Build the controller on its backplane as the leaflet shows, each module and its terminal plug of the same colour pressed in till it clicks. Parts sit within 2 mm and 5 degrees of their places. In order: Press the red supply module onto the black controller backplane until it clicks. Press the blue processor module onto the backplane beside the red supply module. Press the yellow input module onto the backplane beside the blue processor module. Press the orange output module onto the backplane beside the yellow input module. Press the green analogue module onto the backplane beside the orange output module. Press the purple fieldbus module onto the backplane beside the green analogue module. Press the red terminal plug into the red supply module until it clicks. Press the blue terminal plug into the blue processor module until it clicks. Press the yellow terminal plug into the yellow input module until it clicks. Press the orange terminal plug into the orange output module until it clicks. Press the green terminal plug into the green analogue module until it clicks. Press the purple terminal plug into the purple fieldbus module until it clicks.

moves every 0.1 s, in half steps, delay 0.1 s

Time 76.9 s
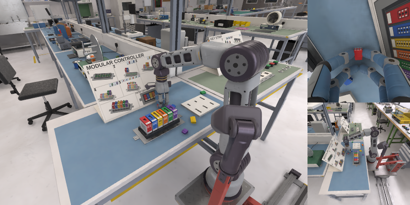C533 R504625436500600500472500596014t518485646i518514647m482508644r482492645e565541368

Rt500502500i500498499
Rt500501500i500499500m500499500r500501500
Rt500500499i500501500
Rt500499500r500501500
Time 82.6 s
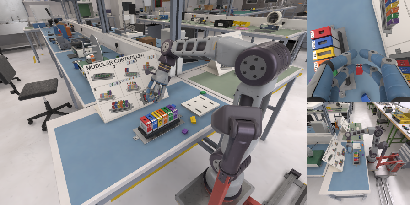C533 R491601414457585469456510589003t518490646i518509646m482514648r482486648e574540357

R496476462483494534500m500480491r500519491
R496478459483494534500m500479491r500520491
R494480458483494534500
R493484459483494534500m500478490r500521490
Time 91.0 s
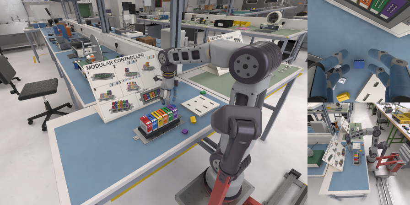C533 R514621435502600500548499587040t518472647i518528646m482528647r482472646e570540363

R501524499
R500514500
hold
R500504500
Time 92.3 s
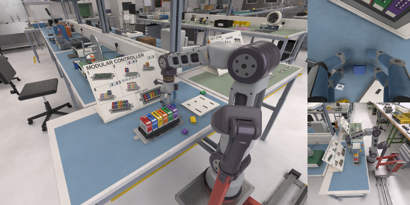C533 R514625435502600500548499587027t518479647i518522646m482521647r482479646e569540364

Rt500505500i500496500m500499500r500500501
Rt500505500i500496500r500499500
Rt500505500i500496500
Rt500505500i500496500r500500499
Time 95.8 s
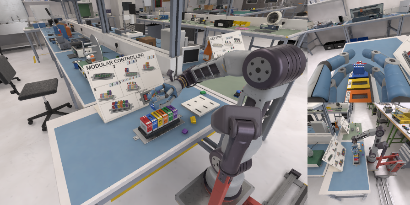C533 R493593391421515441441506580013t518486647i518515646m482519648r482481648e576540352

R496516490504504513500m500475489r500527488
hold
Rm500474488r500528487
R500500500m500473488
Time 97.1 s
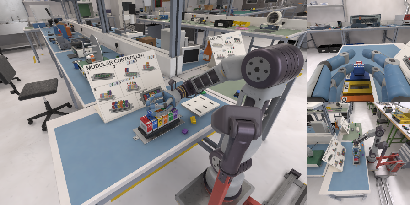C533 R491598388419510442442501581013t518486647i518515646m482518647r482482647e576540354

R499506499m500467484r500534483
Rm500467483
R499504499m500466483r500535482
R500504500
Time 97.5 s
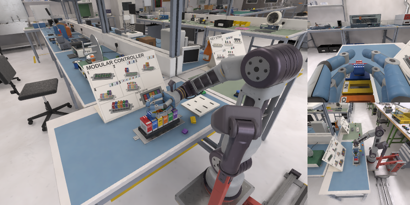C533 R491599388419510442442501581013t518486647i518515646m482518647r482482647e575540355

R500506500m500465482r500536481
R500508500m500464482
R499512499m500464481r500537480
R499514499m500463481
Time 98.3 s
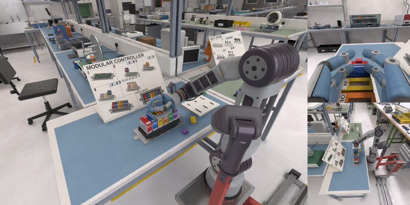C533 R491602388419509442442500581013t518486647i518515646m482518647r482482647e575540357

Rm500462479r500538479
R497506500
R497504500
R499504499
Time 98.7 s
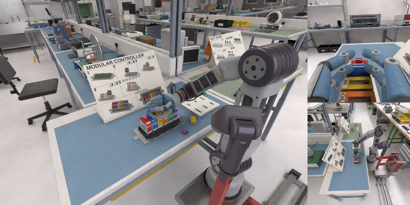C533 R491602388419510442442501581013t518486647i518515646m482518647r482482647e574540357

hold
Rm500462479
hold
Rt500496500i500503500m500465480r500535480
R496504499t500493500i500507500m500469482r500531482
R494504497t500490500i500510500m500473484r500527484
Rt500489500i500512500m500478486r500522486
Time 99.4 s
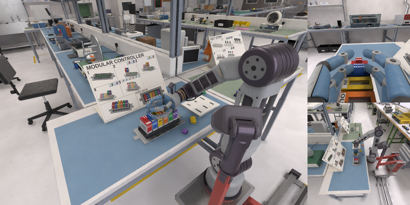C533 R491602388419510442442501581022t518481647i518519646m482518646r482482646e575540357

R497502497t500489500i500512500m500484489r500517489
R497502497t500490500i500511500m500488492r500512492
Rm500491494r500509494
Rm500493496r500506496
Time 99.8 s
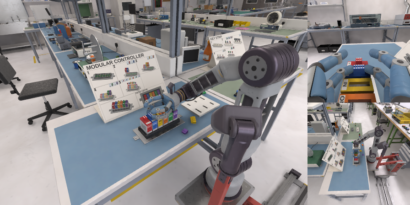C533 R491602387419510442442501581048t518468647i518532646m482519643r482481643e575540356

R500500500m500496498r500504498
Rm500499500r500501500
R500498500m500501501r500499501
Rm500504502r500496502
Rm500506502r500494502
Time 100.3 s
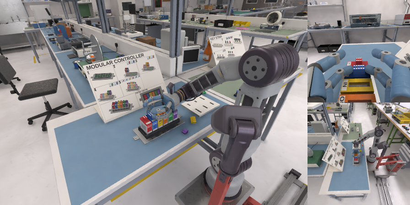C533 R491602388419510442442501581053t518466647i518534646m482521643r482479643e575540356

Rm500509503r500491503
Rm500510503r500490503
Rm500509502r500491502
hold
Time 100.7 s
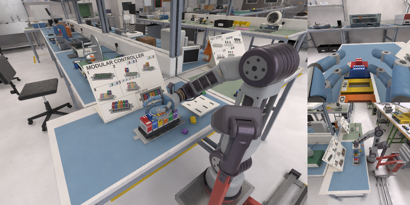C533 R490602388419510442442501581053t518466647i518534646m482530646r482470646e575540356

R501496499503498500500t500499500i500501500m500504500r500496500
R506486497508496500500
R511474494521490501500
R521464493538480504500
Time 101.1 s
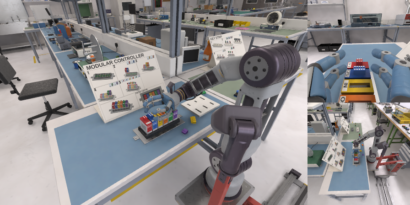C533 R491600387420512441440497580054t518465647i518535646m482535646r482465646e576540354

R531464492555470507500
R542474491571460508500
R551484491579450511500
R557490497583442513500
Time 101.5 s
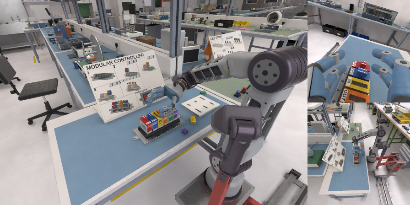C533 R500594385436539433423459549054t518465647i518535646m482535646r482465646e579541347

R558494504582438511500
R559494508579434511500
R562496514578430510500
R562496520575426507500
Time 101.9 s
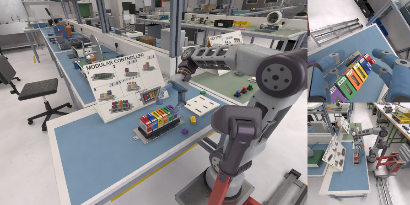C533 R512594387458567439419441491054t518465647i518535646m482535646r482465646e582542342

R564498524572424504500
R564504530569422501500
R564520532565420497500
R561542535562418491500
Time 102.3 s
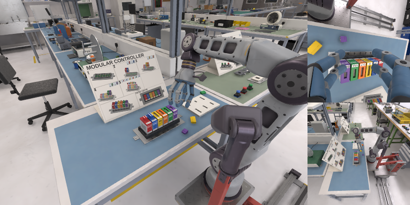C533 R526595393481591464445460427054t518465647i518535646m482535646r482465646e588543336

R554560534557426489500
R544570530545440489500
R533568521531458492500
R518552513518474493500
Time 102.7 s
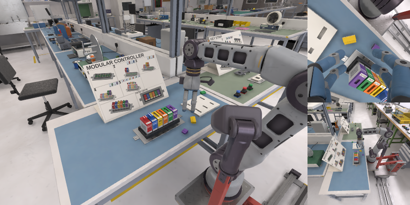C533 R536608401498600494486494401054t518465647i518535646m482535646r482465646e595546330

R507532504510488496500
R501514501
R501504499
hold
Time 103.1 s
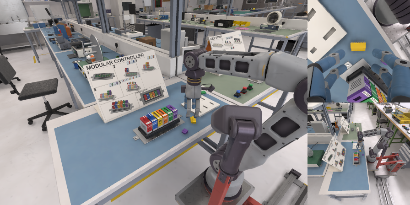C533 R538613402500600500494500400054t518465647i518535646m482535646r482465646e597546329

hold
R500508500
R503520500
R503532500
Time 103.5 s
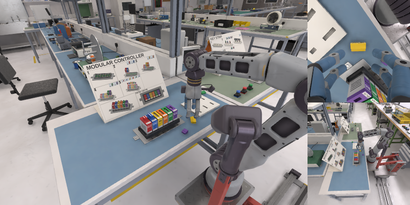C533 R538615402500600500494500400054t518465647i518535646m482535646r482465646e597546329

R504540499
R503542500
R501536501
R500526500
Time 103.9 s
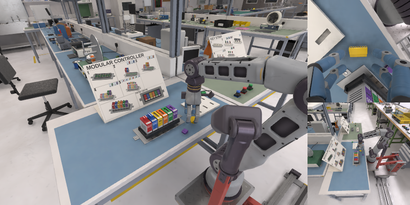C533 R539623402500600500494500400054t518465647i518535646m482535646r482465646e596546330

R500514500
R500508500
R500502500
hold
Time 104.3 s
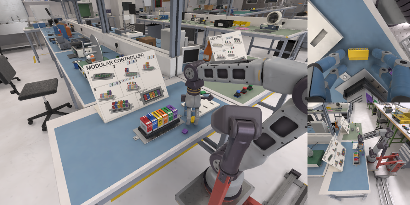C533 R539625402500600500494500400054t518465647i518535646m482535646r482465646e596546330

hold
Rt500502500i500499500m500499500r500501500
Rt500505500i500495500m500495500r500505500
hold
Rt500505500i500495500m500495500r500505500
Rt500504500i500495500m500495500r500505500
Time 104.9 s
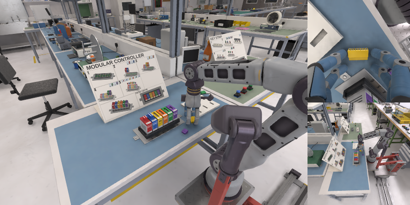C533 R539625402500600500494500400046t518469647i518531646m482532646r482468646e596546330

Rt500501500i500499500m500499500r500501500
Rt500509498i500487497m500487497r500513497
Rt500519494i500474492m500475492r500525492
Rt500522492i500470489m500471489r500529489
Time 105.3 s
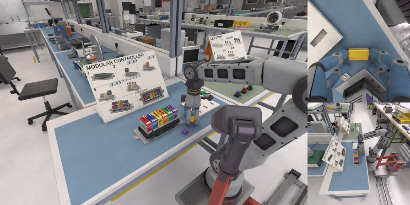C533 R539625402500600500494500400038t518473646i518527646m482524645r482476645e596546330

R503492497t500516494i500477492m500486495r500514495
R504486493t500514496i500482495m500501502r500499502
R511488483500500503500t500510498i500486497m500508505r500492505
R517496477t500508498i500490498m500510504r500490504
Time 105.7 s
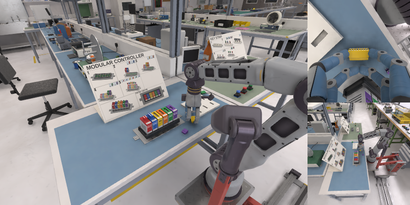C533 R540623401500600500494500400037t518474646i518527646m482509642r482491642e597547328

R516506482t500506499i500492498m500510503r500490503
R506512492t500505499i500493499m500509502r500491502
R501512499t500504499i500495499m500507502r500493502
Rt500504499m500505501r500495501
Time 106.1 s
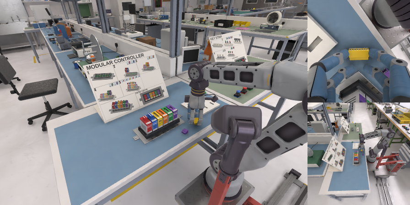C533 R542625398499600500494500400038t518474647i518527647m482519645r482481645e599548325

R500500500t500503499i500496499m500504501r500496501
Rt500503500
Rt500502500i500497500
Rt500501500i500499500m500499500r500501500
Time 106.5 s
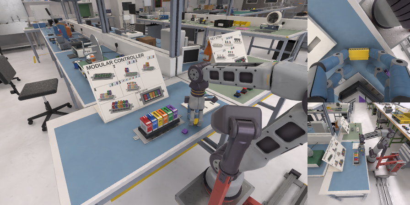C533 R542625398499600500494500400039t518473647i518528647m482524646r482476646e599548325

Rt500500499i500501500
Rt500499500m500499500r500501500
Ri500501500m500501500r500499500
Rt500499500i500501500
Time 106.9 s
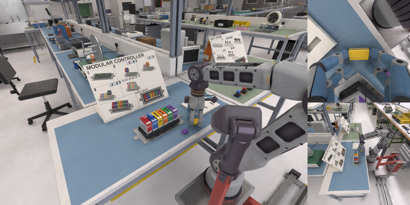C533 R542625398499600500494500400041t518472647i518529647m482523646r482477646e599548325

Rt500497500i500503500m500504500r500496500
Rt500495500i500505500m500507500r500493500
Rt500496500i500503500m500507501r500493501
Ri500501500m500506501r500494501
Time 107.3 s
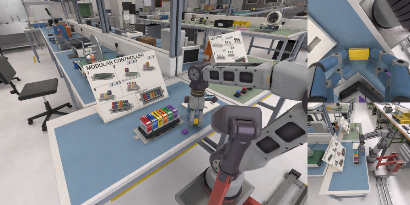C533 R542625398499600500494500400048t518468647i518532647m482528646r482472646e599548325

hold
R508500500m500502500r500498500
R518500499
R534500497
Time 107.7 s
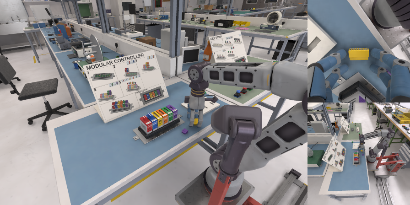C533 R543625398499600500494500400050t518467647i518533647m482532647r482468647e599549323

R544500496501498501500
R541500496
R528500497
R514500500
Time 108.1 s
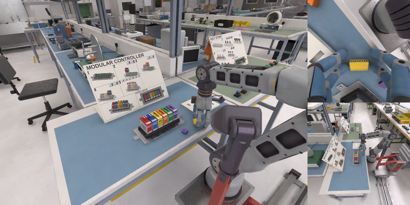C533 R551625397498600500495500400050t518467647i518533647m482532647r482468647e597551316

R506500500
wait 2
Rt500502500i500498500m500498500r500502500
R503500500t500505500i500495500m500495500r500505500
Rt500506500i500495500
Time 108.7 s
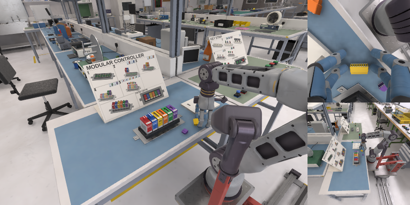C533 R552625397498600500495500400046t518469647i518531647m482531647r482469647e596552315

R500500500t500506500i500495500m500495500r500505500
R497500500t500506500i500495500m500495500r500505500
Rt500506500i500494500m500499500r500501500
Rt500506500i500495500
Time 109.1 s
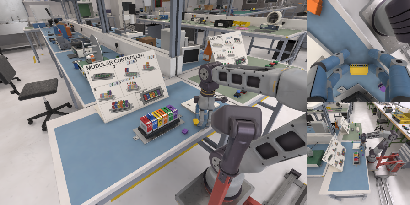C533 R552625397498600501495500400032t518477647i518525647m482528647r482472647e597552315

Rt500506500i500494500
Rt500506500i500494500
Rt500506500i500494500
Rt500506500i500494500
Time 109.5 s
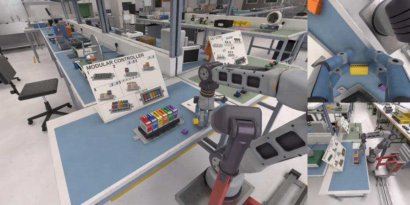C533 R552625397498600501495500400020t518483647i518519647m482528647r482472647e597552315

Rt500506500i500494500
Rt500506500i500494500
Rt500506500i500494500
Rt500506500i500494500
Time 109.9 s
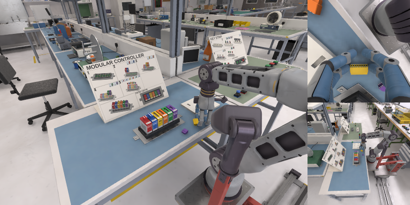C533 R552625397498600500495500400006t518491647i518512647m482528647r482472647e597552315

Rt500490500i500507500m500488500r500512500
Rt500487499i500510499m500488499r500512499
Rm500488499r500513499
Rt500495500i500505500m500487498r500513498
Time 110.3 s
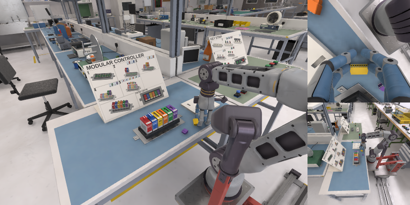C533 R552625397498600501495500400017t518483647i518516646m482527648r482473648e597552315

Rm500486497r500514497
Rm500484496r500515496
R500498500m500483495r500517495
R497488500497504500500m500482495r500518495
R492468500493512504500m500481494r500519494
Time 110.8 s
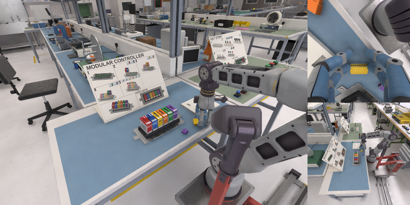C533 R552624397498600500494500400024t518480647i518520647m482526648r482474648e596551315

R479444501484526507500m500480494r500520494
R466422503472544511500m500479493r500521493
R452404503459564513500m500478493r500522493
R441400503449578514500m500477492r500523492
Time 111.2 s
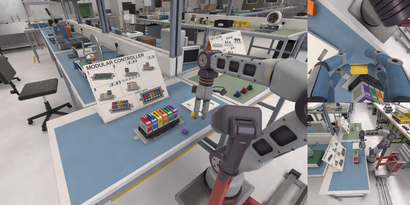C533 R545609397489598484466481408024t518480647i518520647m482526648r482474648e590548322

R434414501441584511500m500476491r500524491
R434436501435584509500m500475491r500525491
R434460501431580504500m500474490r500526490
R434478499426578500500m500473490r500527490
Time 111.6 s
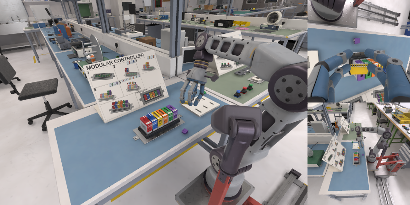C533 R529593396464581454423446465024t518480647i518520647m482526648r482474648e582543335

R434494499422574499500m500472489r500528489
R432502497419570496500m500471489
R431506499415566494500m500470488r500530488
R432506497414562493500m500469487r500530487
